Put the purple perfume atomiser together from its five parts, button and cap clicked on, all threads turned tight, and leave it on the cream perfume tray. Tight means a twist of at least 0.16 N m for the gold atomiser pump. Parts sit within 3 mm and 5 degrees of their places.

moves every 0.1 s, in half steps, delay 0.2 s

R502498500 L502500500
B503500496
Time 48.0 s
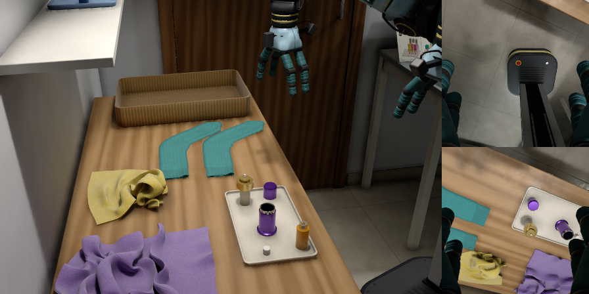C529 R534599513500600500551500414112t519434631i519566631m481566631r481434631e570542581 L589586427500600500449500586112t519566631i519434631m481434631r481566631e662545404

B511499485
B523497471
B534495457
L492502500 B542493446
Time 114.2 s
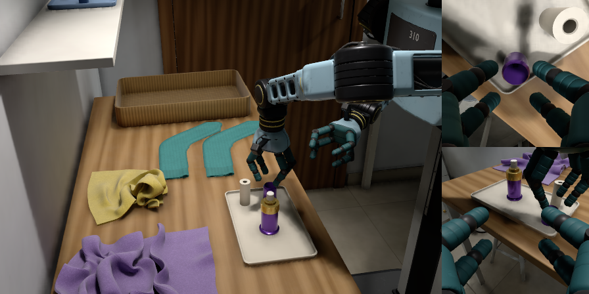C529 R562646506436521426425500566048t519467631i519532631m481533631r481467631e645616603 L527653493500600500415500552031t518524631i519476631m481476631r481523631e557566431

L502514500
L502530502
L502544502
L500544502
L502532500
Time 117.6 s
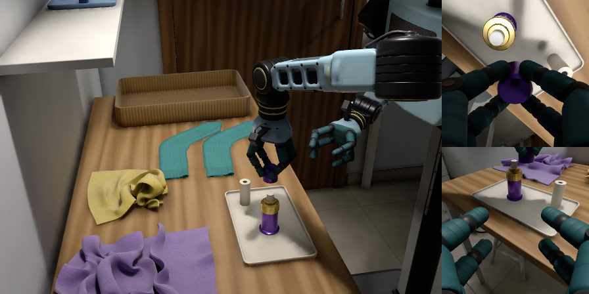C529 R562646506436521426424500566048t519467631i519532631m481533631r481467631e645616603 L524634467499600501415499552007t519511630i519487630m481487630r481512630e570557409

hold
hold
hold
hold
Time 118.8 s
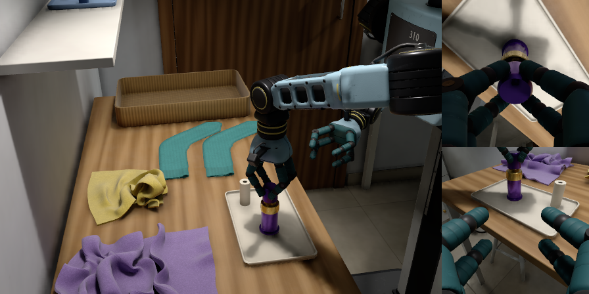C529 R562646506436521426425500566048t519467631i519532631m481533631r481467631e645616603 L523642460500600500415500552007t519511630i519487630m481487630r481512630e571561407

L502520500
L502516500
L502508500i501509497m501511496r501491497
L502498500i500510496
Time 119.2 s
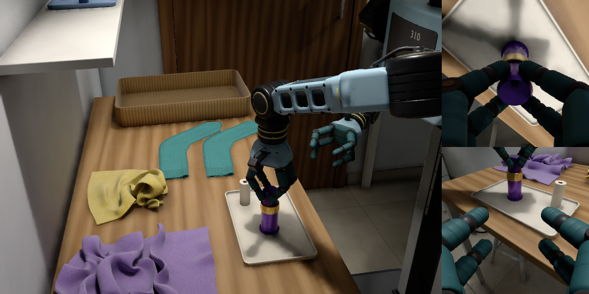C529 R562646506436521426425500566048t519467631i519532631m481533631r481467631e645616603 L523644461499600500415500552007t519510630i519488630m481488630r481512629e570562407

L502492500
L502486500
L502486500
hold
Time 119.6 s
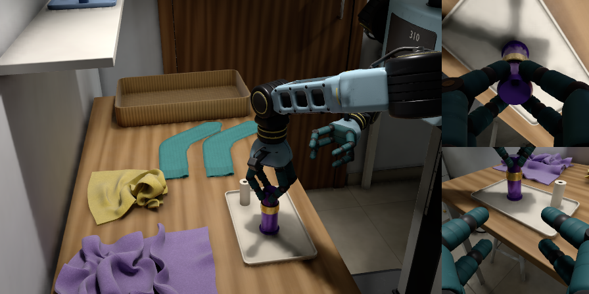C529 R562646506436521426425500566048t519467631i519532631m481533631r481467631e645616603 L523643460500600500415500552007t519511630i519488630m481488630r481512630e571561407

hold
hold
hold
L502500500
L502504502
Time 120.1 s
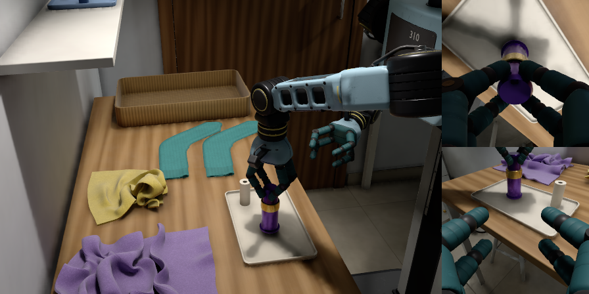C529 R562646506436521426425500566048t519467631i519532631m481533631r481467631e645616603 L523642460500600500415500552007t519511630i519488630m481488630r481512630e571561407

L502506502
L502506502
L502504500
hold
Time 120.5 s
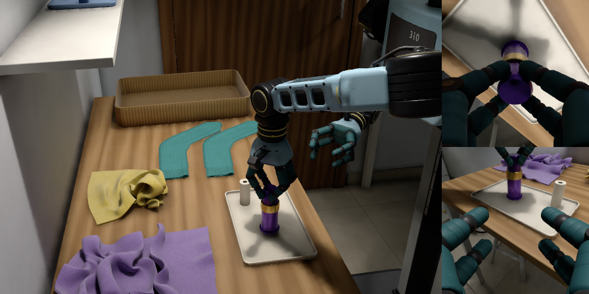C529 R562646506436521426425500566048t519467631i519532631m481533631r481467631e645616603 L523643461500600500415500552007t519511630i519488630m481488630r481512630e571561407

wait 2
Lt500497499i500505498m500506498r500495498
L500494500t500501500i500501500m500500499r500501500
L502480500t500502500i500498500m500498500r500502500
L502462500t500504500i500496500m500496500r500504500
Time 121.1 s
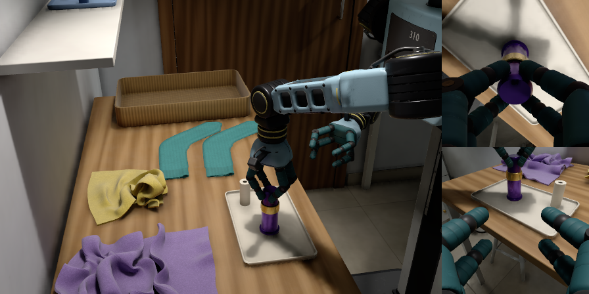C529 R562646506436521426425500566048t519467631i519532631m481533631r481467631e645616603 L523643460500600500415500552008t519511630i519487630m481487631r481512630e571561407

L506444500t499511500i500489500m500489500r500511500
L512430500t499520500i500481500m500481500r500519500e516466493
L524420499t499516500i500485500m500485500r500515500e524462487
L538414497t500508500i500492500m500492500r500508500e533462479
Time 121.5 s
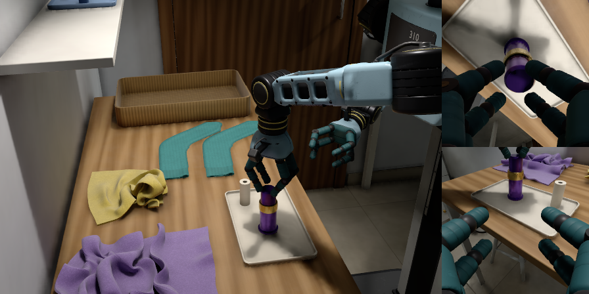C529 R562646506436521426425500566048t519467631i519532631m481533631r481467631e645616603 L524635460500600500415500552030t519523631i519477631m481477631r481523631e573558406

L550414496t500501500m500498500r500502500e539464474
L556420494e541466474
L550432494
L540446496
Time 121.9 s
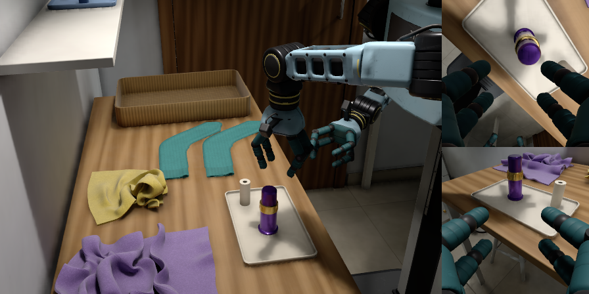C529 R562646506436521426425500566048t519467631i519532631m481533631r481467631e645616603 L529623460499600500415499552046t518531631i519469631m481469631r481531631e577553403

L526466499
hold
hold
hold
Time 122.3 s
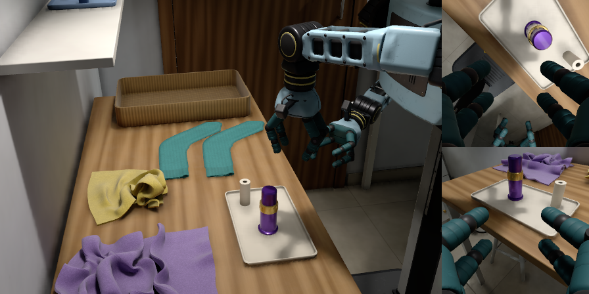C529 R562646506436521426425500566048t519467631i519532631m481533631r481467631e645616603 L535615459499600500415499552046t518531631i519469631m481469631r481531631e582549400

L502500500
hold
hold
hold
